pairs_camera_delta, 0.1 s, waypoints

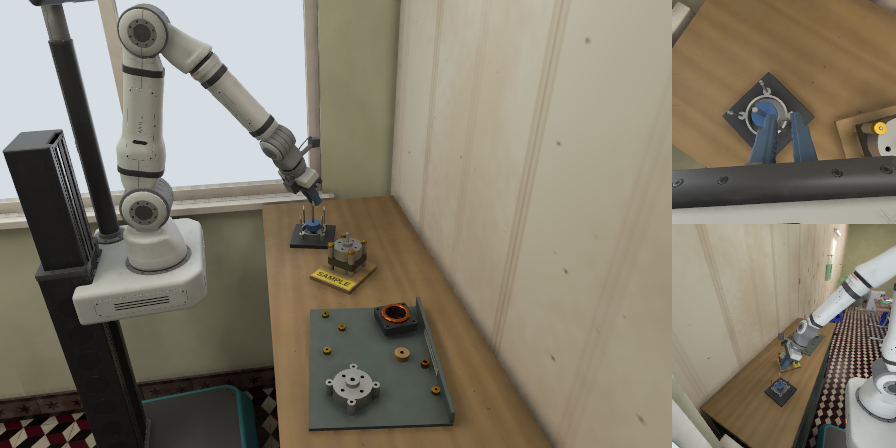R -60 -69 1359, 37 59 72, 71 32 -62, 14. Camera 735, -1 -88 -48

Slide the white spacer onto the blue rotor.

position x=-8 y=-15 z=+28 rotation rx=+0.5 ry=-5.2 rz=-2.5 grip=-14
